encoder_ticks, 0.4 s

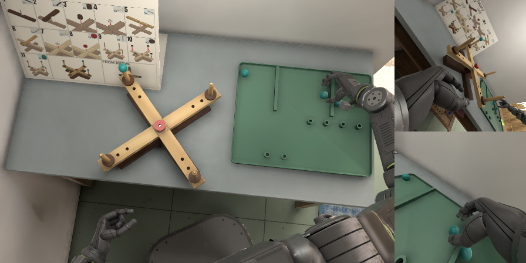R joints -12 48 8 63 90 -36 -24, 396 -548 43, 12 32 -94, 94 -34 0, 39, tips 13 14 104, 20 66 105, 5 66 105, -8 34 55, -18 33 50. L joints -29 35 -19 101 132 -32 -12, 287 109 107, 1 -100 1, -91 0 41, 8, tips 12 -25 105, 13 -54 106, 6 -37 62, -8 -33 55, -18 -33 50. Torso joints 856. Base. Camera 187 -37 1130, 23 -10 -97, -40 -92 0
1915,2595,2139,2765,3077,1639,1774,39,13,14,104,20,66,105,5,66,105,-8,34,55,-18,33,50,1712,2441,1836,3194,3548,1682,1907,8,12,-25,105,13,-54,106,6,-37,62,-8,-33,55,-18,-33,50,856,0,0,2048

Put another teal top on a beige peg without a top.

1966,2559,2130,2687,3091,1635,1695,40,13,12,104,20,65,105,5,66,106,-8,34,56,-18,33,50,1712,2441,1836,3194,3548,1682,1907,8,12,-25,105,12,-54,106,6,-37,62,-9,-33,55,-18,-33,50,856,0,0,2048
